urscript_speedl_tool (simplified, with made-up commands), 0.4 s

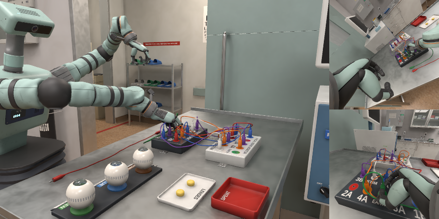R 42 282 958, 42 76 50, 77 0 -64, 1, tips 15 30 91, 15 49 91, 6 38 53. L -106 52 1153, 0 100 0, -96 0 28, 11, tips 14 -23 91, 14 -56 92, 5 -36 62. Base. Camera 1194, 0 21 98, 100 0 0

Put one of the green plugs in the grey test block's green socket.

right: speedl(in_tool([-0.011, 0.002, 0.012, 0.00, 0.00, 0.00]), a=5)
right: rq_move(255)
right: set_thumb([0.000, 0.000, 0.000])
right: set_index([0.000, 0.000, 0.000])
right: set_middle([0.000, 0.000, 0.000])
left: speedl(in_tool([0.000, -0.001, 0.001, 0.00, 0.00, 0.00]), a=5)
left: rq_move(220)
left: set_thumb([0.000, 0.000, 0.000])
left: set_index([0.000, 0.000, 0.000])
left: set_middle([0.000, 0.000, 0.000])
set_base([0.000, 0.000, 0.000])
